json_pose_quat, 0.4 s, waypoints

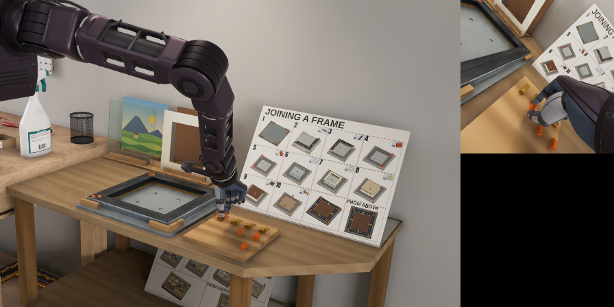R 400 -391 51, 0 0 -100, 99 11 0, 4, tips 13 26 104, 14 50 105, 6 37 55, -8 34 50, -18 34 45. Base. Camera -679 -1005 585, 83 47 -29, 51 -86 6
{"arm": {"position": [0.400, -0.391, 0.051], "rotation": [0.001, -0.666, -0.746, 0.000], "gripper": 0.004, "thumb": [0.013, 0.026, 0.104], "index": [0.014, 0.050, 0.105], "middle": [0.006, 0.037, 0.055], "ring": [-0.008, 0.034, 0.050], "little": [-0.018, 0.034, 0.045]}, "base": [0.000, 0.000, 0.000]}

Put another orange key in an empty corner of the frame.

{"arm": {"position": [0.483, -0.322, 0.057], "rotation": [0.001, -0.536, -0.844, -0.001], "gripper": 0.000, "thumb": [0.014, 0.038, 0.100], "index": [0.015, 0.039, 0.102], "middle": [0.006, 0.038, 0.053], "ring": [-0.008, 0.035, 0.048], "little": [-0.018, 0.036, 0.043]}}
